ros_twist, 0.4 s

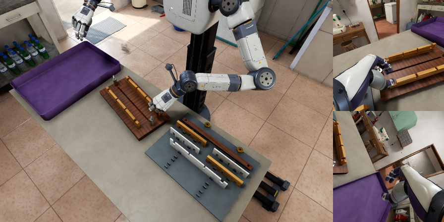R 485 -365 286, 45 -15 -88, 79 53 31, 37, tips 15 21 124, 24 72 125, 6 73 125, -10 40 66, -21 39 60. L 479 133 120, -6 -46 -89, -99 12 0, 19, tips 15 -30 124, 24 -63 126, 6 -64 126, -10 -40 66, -22 -39 60. Base. Camera 907 588 905, -44 -40 -80, -66 75 -1

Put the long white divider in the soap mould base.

right_twist: {linear: {x: 0.000, y: 0.000, z: 0.000}, angular: {x: 0.00, y: 0.00, z: 0.00}}
right_gripper: {position: 0.037}
right_thumb: {thumb_x: 0.000, thumb_y: 0.000, thumb_z: 0.000}
right_index: {index_x: 0.000, index_y: 0.000, index_z: 0.000}
right_middle: {middle_x: 0.000, middle_y: 0.000, middle_z: 0.000}
right_ring: {ring_x: 0.000, ring_y: 0.000, ring_z: 0.000}
right_little: {little_x: 0.000, little_y: 0.000, little_z: 0.000}
left_twist: {linear: {x: 0.055, y: 0.227, z: 0.000}, angular: {x: 0.00, y: 0.00, z: 0.06}}
left_gripper: {position: 0.019}
left_thumb: {thumb_x: 0.000, thumb_y: 0.000, thumb_z: 0.000}
left_index: {index_x: 0.000, index_y: 0.000, index_z: 0.000}
left_middle: {middle_x: 0.000, middle_y: 0.000, middle_z: 0.000}
left_ring: {ring_x: 0.000, ring_y: 0.000, ring_z: 0.000}
left_little: {little_x: 0.000, little_y: 0.000, little_z: 0.000}
cmd_vel: {linear: {x: 0.000, y: 0.000}, angular: {z: 0.000}}
